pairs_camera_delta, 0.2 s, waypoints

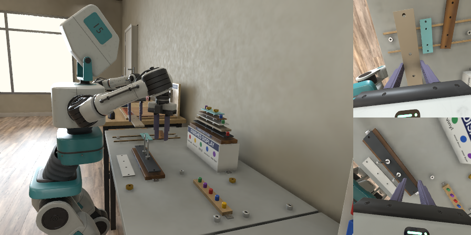R -73 94 1138, -4 98 20, 90 12 -42, 40. L -264 11 1521, -4 98 21, 94 -4 33, 56. Base. Camera 477, 4 -98 -20

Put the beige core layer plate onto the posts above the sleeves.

R: position x=+32 y=+20 z=-35 rotation rx=+0.0 ry=+0.1 rz=-0.3 grip=+5 | L: position x=+17 y=+4 z=-49 rotation rx=-0.3 ry=+0.1 rz=+0.0 grip=-10 | base forward=+0 left=+0 turn_left=+0.0
